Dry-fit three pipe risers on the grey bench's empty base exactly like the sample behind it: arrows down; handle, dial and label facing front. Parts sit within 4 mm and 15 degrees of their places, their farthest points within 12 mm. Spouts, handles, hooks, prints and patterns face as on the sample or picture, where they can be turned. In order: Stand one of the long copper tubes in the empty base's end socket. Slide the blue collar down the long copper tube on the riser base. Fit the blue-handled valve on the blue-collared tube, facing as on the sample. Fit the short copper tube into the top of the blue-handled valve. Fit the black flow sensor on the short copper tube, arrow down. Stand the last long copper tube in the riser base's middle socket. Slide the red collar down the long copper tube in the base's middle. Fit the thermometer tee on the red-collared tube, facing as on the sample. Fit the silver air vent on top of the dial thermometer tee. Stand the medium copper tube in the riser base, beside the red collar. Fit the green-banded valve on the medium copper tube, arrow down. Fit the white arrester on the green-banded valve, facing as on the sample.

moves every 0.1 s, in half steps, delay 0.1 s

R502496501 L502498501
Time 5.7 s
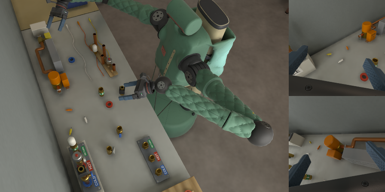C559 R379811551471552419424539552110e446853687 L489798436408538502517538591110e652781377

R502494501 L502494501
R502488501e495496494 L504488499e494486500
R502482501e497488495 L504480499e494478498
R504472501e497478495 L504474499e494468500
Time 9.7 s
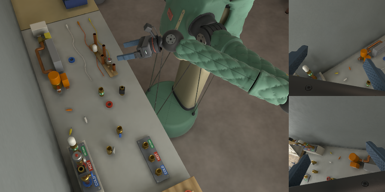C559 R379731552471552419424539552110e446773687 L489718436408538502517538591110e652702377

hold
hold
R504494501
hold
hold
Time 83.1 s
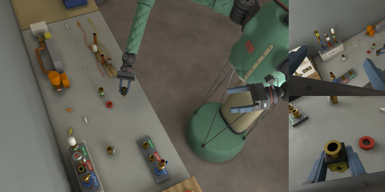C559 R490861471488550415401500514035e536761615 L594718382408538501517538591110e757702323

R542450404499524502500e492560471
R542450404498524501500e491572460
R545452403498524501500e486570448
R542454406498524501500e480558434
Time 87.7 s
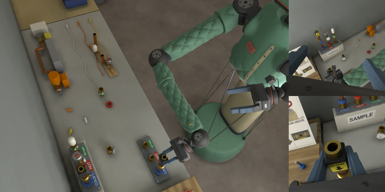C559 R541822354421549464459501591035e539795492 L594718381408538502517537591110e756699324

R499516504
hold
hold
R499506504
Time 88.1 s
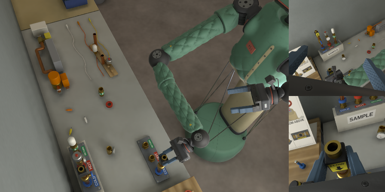C559 R541822354421549464459501591035e539795492 L594718381408538502517538591110e756699324

R499496504
R499494504
hold
hold
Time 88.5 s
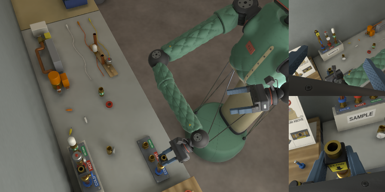C559 R540822354421550465459500591035e539795492 L593718381408538502517537591110e756699324

hold
hold
hold
R501494502499500502517
hold
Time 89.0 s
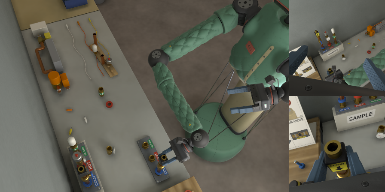C559 R540822354421550465459500591035e538795492 L594718381408538501517538591110e757699324

R501494502500500500500
hold
hold
hold
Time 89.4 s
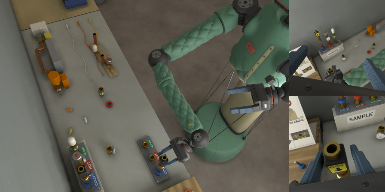C559 R540822354421550465459500591052e538794492 L594718381408538502517538591110e757699324

hold
R507488506
R514474508
R523458513
R529450517
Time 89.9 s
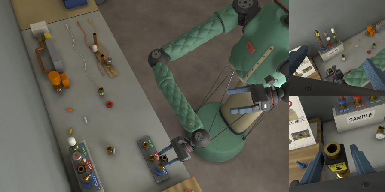C559 R541820355421550465459500591052e538794492 L594718381408538502517537591110e757699324

R525452522
R516460530500502500500
R500474550
R484484570500504500500
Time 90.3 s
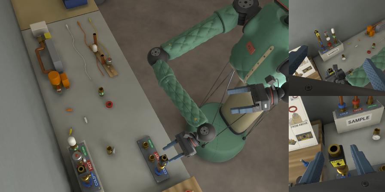C559 R546811359421550465460500592052e537791493 L594718381408538502517537591110e757699324

R465494592500506500500
R454500607500506500500e466498590
R448506616500506500500
R448508616500506500500
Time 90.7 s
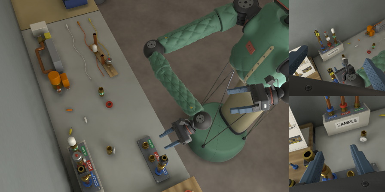C559 R540810376420550467462500593052e530790508 L594718381408538502517538591110e756699324

R446512614500506500500
R444514613500506500500
R444514615500506500500
R444512615500506500500
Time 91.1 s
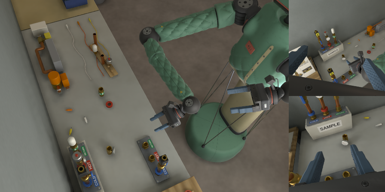C559 R528813399419550470466500594052e525791532 L594718381408538502517538591110e757700324

R443512619502506501500
R443512617501506498500
R443512617501508498500
R444514615500508500500
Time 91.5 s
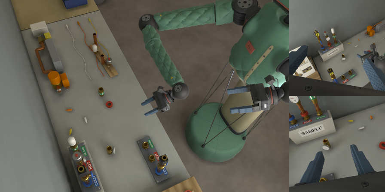C559 R515816426418551474470500596052e525789564 L594718381408538502517538591110e757701324

R444514615500506500500
R444512615500506500500
R443512617500506500500e526478612
R443514617500506500500e529474608
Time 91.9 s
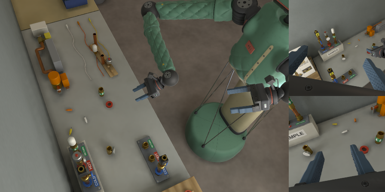C559 R505819446417551478474500597052e528788583 L594718381408538502517537591110e757701323

R444514615500506500500
R443514617500506500500
R443512617500506500500
R443512617500506500500
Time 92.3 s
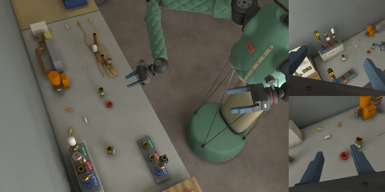C559 R493822470416551481478500598052e535782606 L594718381408538502517537591110e757701323

R444514613500506500500
R443514617500506500500e546470580
R443512617500506500500
R444512615500506500500
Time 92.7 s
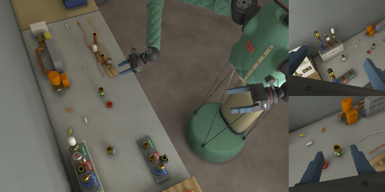C559 R481826494415551485483500598052e545777625 L594718381408538502517538591110e757701323

R444514615501506498500
R444512615501506498500
R446512614500506500500
R444514615500506500500
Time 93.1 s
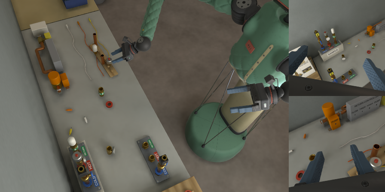C559 R469829517415552488487500599052e556771640 L594718382408538502517538591110e757701323

R444512613500506500500
R444512615500506500500e534478535
R446512614500506500500e528480527
R443512617502506501500e524480524
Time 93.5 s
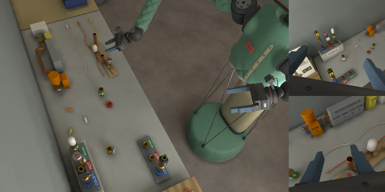C559 R457832541415552492491500600052e565766649 L593718382408538501517538591110e757701323

R447514612502506501500
R447514610500506500500
R450520608500506500500
R454520595500506500500
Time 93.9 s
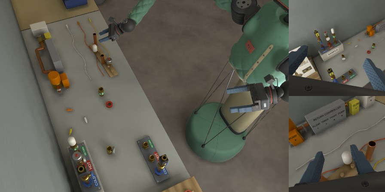C559 R444836565415552496495500600052e571762655 L593718382408538501517538591110e757701323

R462522581
R470522566500504500500
R482522541
R491518522
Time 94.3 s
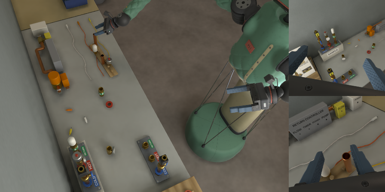C559 R436841582415552498498500600052e573762657 L593718382408538501517538591110e757701323

R500510508
hold
R502496499500502500500
hold
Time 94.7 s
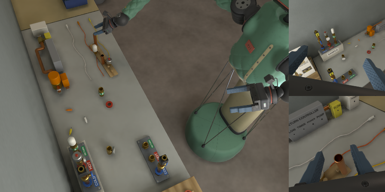C559 R434844585415552499499500600052e572763656 L593718382408538501517538591110e757701323

hold
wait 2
R503494497
R504494495
hold
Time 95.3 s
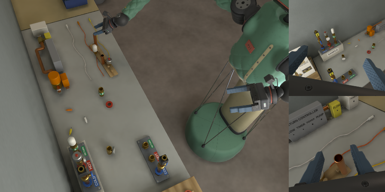C559 R434844585415552499499500600052e572763656 L593718382408538501517538591110e757701323

hold
hold
R502506499500500500490
R498518499
R494536498
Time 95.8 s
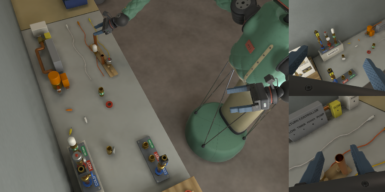C559 R434845585415552499499500600051e572763656 L593718382408538501517538591110e757701323

R492548500
R492554500502500501500
R491552502
R492540498
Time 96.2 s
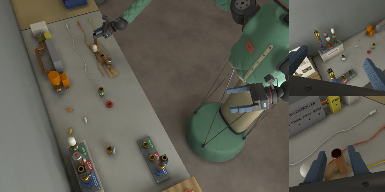C559 R432855585415552500499500600042e569768653 L593718382408538501517538591110e757701323

R496528499
R500510500
R502500499
hold
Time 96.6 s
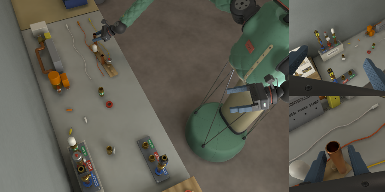C559 R431862585415552500499499600042e567771650 L593718382408538501517538591110e757701323

hold
R502496499500500500460
R502496501500500500460
R502496501500500500460
R502496499500500500476
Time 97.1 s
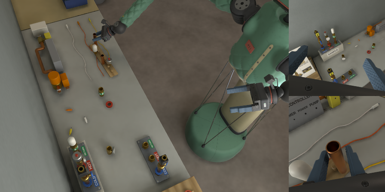C559 R431862585415552500499499600024e567771650 L593718382408538501517538591110e757701323

hold
hold
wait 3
R502484501
R502470499
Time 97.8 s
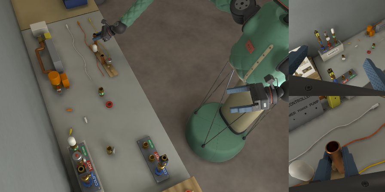C559 R431862585415552500499499600021e567771650 L593718382408538501517538591110e757701323

R502450499499498502500e501480504
R505436497499496502500
R507418492500494500500
R511404482500492500500
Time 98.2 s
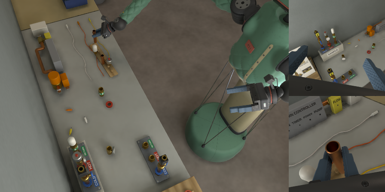C559 R431852584415552498498500600021e568767652 L593718382408538501517538591110e757701323

R519396464500490500500
R528400448500490500500
R537416423500490500500
R543432408500490500500
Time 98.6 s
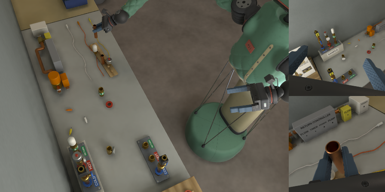C559 R435832576415552492491500600021e572761656 L593718382408538501517538591110e757701323

R548458399500490500500
R552474394499488502500
R553490390499488502500
R552498392500490500500e465514471
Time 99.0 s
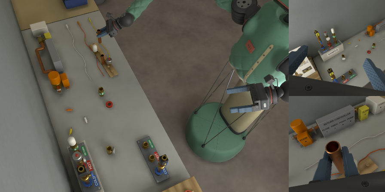C559 R445825555416552486483499599021e571761655 L593718382408538501517538591110e757701323

R555504391500490500500e460516465
R554506393500490500500
R555510391500488500500
R552508392500488500500
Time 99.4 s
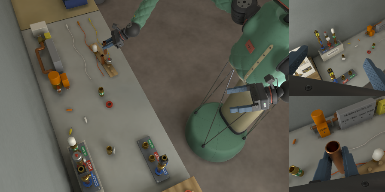C559 R455827533417552480477499597021e564764650 L593718382408538501517538591110e757701323

R555508391500490500500
R555508391498490499500
R555508391498488499500e452528442
R552508392500488500500e451528438
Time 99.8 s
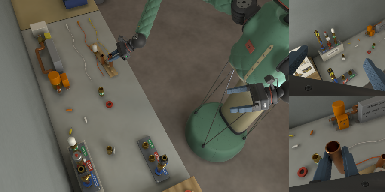C559 R466829510419552474469500595021e556770641 L593718382408538501517538591110e757701323

R555506391500490500500e449530431
R553508395500490500500e452534428
R554508393499490502500e453534426
R553508395499490502500
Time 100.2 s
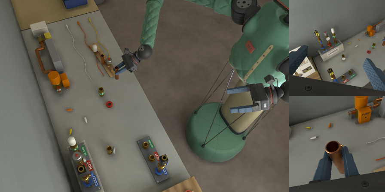C559 R476831488421552468462500592021e547775628 L593718381408538501517538591110e757701323

R555508391500488500500
R554508393500488500500
R554508393500488500500
R553508395500490500500
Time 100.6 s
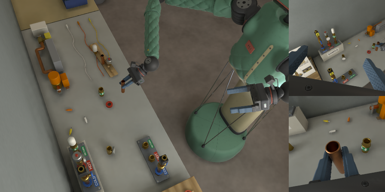C559 R487834465424552462455499589021e539782613 L594718381408538501517538591110e757701323

R553508395500490500500
R554508393498490499500e468528401
R553508395498490499500
R553506395500488500500
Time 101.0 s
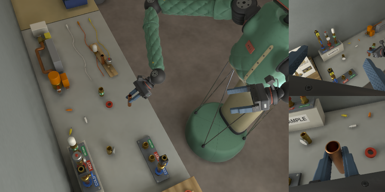C559 R498836443427552456449500586021e532789594 L594718381408538501517538591110e757701323

R555510395500488500500
R553508397499490502500
R553508397498490499500
R556506393498488499500
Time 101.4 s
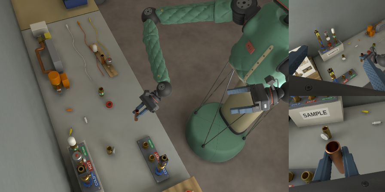C559 R509839421430552451442499581021e528795574 L594718381408538501517538591110e757701323

R553508397500488500500
R552510399500490500500
R553512397500490500500e503514390
R552514399500490500500e508516394
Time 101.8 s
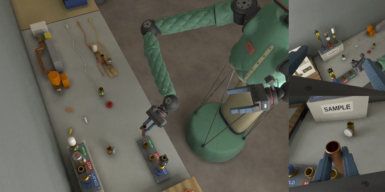C559 R520841398434552446436500577021e527800553 L594718381408538501517538591110e757701324

R551518402499490502500e513518400
R546524413498490499500
R537526431498492499500
R527528450500494500500
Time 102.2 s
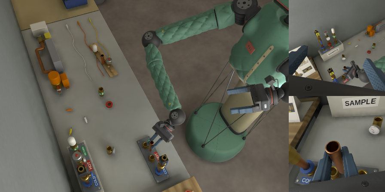C559 R530847377439552441430500572021e530804531 L594718381408538501517537591110e757700324

R519528472500494500500
R512524487
R504512499
R502502501
